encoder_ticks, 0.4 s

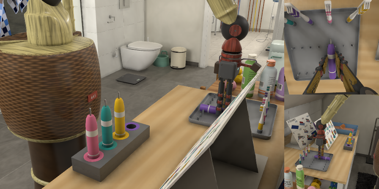R joints -10 50 9 88 0 33 -166, 668 118 830, 0 0 -100, -6 -100 0, 27. Torso joints 285. Base. Camera 783 -811 1262, -39 84 -39, 91 42 0
1929,2618,2154,3049,2048,2418,159,27,285,0,0,2048

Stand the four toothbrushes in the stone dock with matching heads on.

1930,2606,2152,3054,2048,2427,158,15,285,0,0,2048
